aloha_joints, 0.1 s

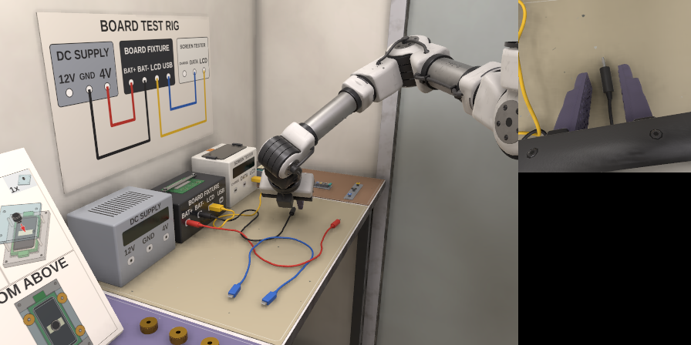R joints 44 101 -115 119 -120 99 144, 712 -71 32, 29 -65 -71, -91 -41 0, 29. Torso joints 642. Base. Camera 174 731 430, 59 -74 -32, -78 -62 0
[0.761, 1.766, -2.007, 2.071, -2.096, 1.723, 2.510, 0.26, 0.642, 0.000, 0.000, 0.000]

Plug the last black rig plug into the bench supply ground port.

[0.752, 1.754, -2.040, 2.054, -2.111, 1.696, 2.519, 0.21, 0.642, 0.000, 0.000, 0.000]
